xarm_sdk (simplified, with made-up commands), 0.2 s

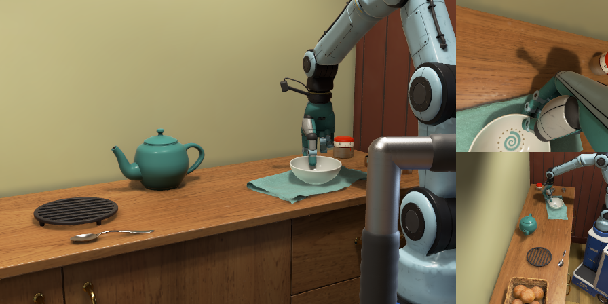R 723 194 42, -55 0 -84, 84 0 -55, 0, tips 19 48 148, 29 62 150, 9 63 149, -12 51 67, -26 49 60. Camera -922 397 433, 98 1 -22, 1 -100 -1
arm.set_servo_cartesian([722.9, 193.9, 42.0, -146.9, 0.0, 89.9])
arm.set_gripper_position(0)
arm.move_thumb(19.2, 48.0, 147.8)
arm.move_index(29.5, 61.9, 149.9)
arm.move_middle(9.2, 62.6, 148.7)
arm.move_ring(-12.0, 51.4, 66.7)
arm.move_little(-26.2, 49.5, 60.5)

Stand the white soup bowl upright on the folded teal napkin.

arm.set_servo_cartesian([722.9, 194.0, 40.2, -146.9, -0.1, 89.8])
arm.move_thumb(22.4, 79.9, 132.8)
arm.move_index(24.6, 46.7, 143.5)
arm.move_middle(6.1, 47.6, 140.7)
arm.move_ring(-12.3, 50.8, 66.8)
arm.move_little(-25.6, 49.0, 60.8)
